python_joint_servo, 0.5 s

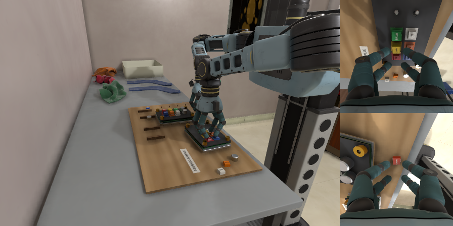R joints 84 70 -102 140 -103 77 57, 306 -194 41, -2 7 -100, -97 -26 0, 23, tips 19 -20 131, 19 20 131, -19 19 131, -19 -19 131. L joints 100 27 -110 111 -87 77 -94, 394 68 65, -1 7 -100, -100 -8 0, 25, tips 19 21 131, 19 -20 131, -19 -18 131, -19 18 131. Torso joints 650. Base. Camera 693 629 403, -25 -89 -39, -96 27 0
right.servo_j([1.463, 1.219, -1.782, 2.451, -1.804, 1.346, 0.992])
right.gripper.move(0.023)
right.move_thumb(0.019, -0.020, 0.131)
right.move_index(0.019, 0.020, 0.131)
right.move_middle(-0.019, 0.019, 0.131)
right.move_ring(-0.019, -0.019, 0.131)
left.servo_j([1.745, 0.469, -1.914, 1.934, -1.521, 1.343, -1.632])
left.gripper.move(0.025)
left.move_thumb(0.019, 0.021, 0.131)
left.move_index(0.019, -0.020, 0.131)
left.move_middle(-0.019, -0.018, 0.131)
left.move_ring(-0.019, 0.018, 0.131)
torso.move(0.650)
base.move(0.000, 0.000, 0.000)

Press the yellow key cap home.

right.move_middle(-0.019, 0.019, 0.132)
left.servo_j([1.759, 0.478, -1.903, 1.959, -1.510, 1.355, -1.619])
left.gripper.move(0.023)
left.move_thumb(0.019, 0.019, 0.131)
left.move_middle(-0.019, -0.019, 0.131)
left.move_ring(-0.019, 0.019, 0.131)
